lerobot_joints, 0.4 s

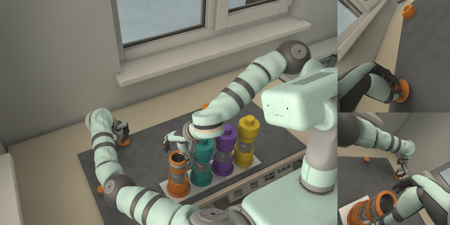R joints 135 22 -93 103 -118 74 -106, 391 154 185, -1 0 -100, 93 38 -1, 70, tips 13 -3 105, 18 79 106, 3 79 105. L joints 69 39 -31 48 102 -81 -18, 682 236 34, 0 0 -100, -64 77 0, 7, tips 13 -29 104, 18 -50 105, 3 -48 105. Torso joints 220. Base. Camera -157 447 886, 68 -34 -65, -46 -89 -3
{"right_j1.pos": 134.7, "right_j2.pos": 21.8, "right_j3.pos": -93.0, "right_j4.pos": 103.3, "right_j5.pos": -118.3, "right_j6.pos": 73.7, "right_j7.pos": -105.6, "right_grip.pos": 86, "right_thumb_x.pos": 13.2, "right_thumb_y.pos": -3.4, "right_thumb_z.pos": 104.9, "right_index_x.pos": 17.7, "right_index_y.pos": 79.1, "right_index_z.pos": 105.5, "right_middle_x.pos": 3.3, "right_middle_y.pos": 78.7, "right_middle_z.pos": 105.2, "left_j1.pos": 69.3, "left_j2.pos": 38.6, "left_j3.pos": -31.3, "left_j4.pos": 47.8, "left_j5.pos": 101.5, "left_j6.pos": -81.1, "left_j7.pos": -18.4, "left_grip.pos": 9, "left_thumb_x.pos": 13.4, "left_thumb_y.pos": -29.1, "left_thumb_z.pos": 104.3, "left_index_x.pos": 18.0, "left_index_y.pos": -50.0, "left_index_z.pos": 104.8, "left_middle_x.pos": 3.4, "left_middle_y.pos": -48.1, "left_middle_z.pos": 105.0, "t1.pos": 219.6, "forward.pos": 0.0, "left.pos": 0.0, "turn_left.pos": 0.0}

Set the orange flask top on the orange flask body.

{"right_j1.pos": 137.2, "right_j2.pos": 26.3, "right_j3.pos": -91.6, "right_j4.pos": 99.6, "right_j5.pos": -112.3, "right_j6.pos": 75.6, "right_j7.pos": -114.5, "right_grip.pos": 99, "right_thumb_x.pos": 12.8, "right_thumb_y.pos": -7.5, "right_thumb_z.pos": 103.8, "right_index_x.pos": 17.7, "right_index_y.pos": 86.7, "right_index_z.pos": 104.6, "right_middle_x.pos": 3.3, "right_middle_y.pos": 86.5, "right_middle_z.pos": 105.1, "left_j1.pos": 70.8, "left_j2.pos": 43.7, "left_j3.pos": -31.2, "left_j4.pos": 58.4, "left_j5.pos": 104.6, "left_j6.pos": -87.7, "left_j7.pos": -6.6, "left_grip.pos": 0, "left_thumb_x.pos": 13.8, "left_thumb_y.pos": -35.2, "left_thumb_z.pos": 102.7, "left_index_x.pos": 17.7, "left_index_y.pos": -46.8, "left_index_z.pos": 103.7, "left_middle_x.pos": 3.5, "left_middle_y.pos": -45.7, "left_middle_z.pos": 103.9, "t1.pos": 219.7, "forward.pos": 0.0, "left.pos": 0.1, "turn_left.pos": 0.0}
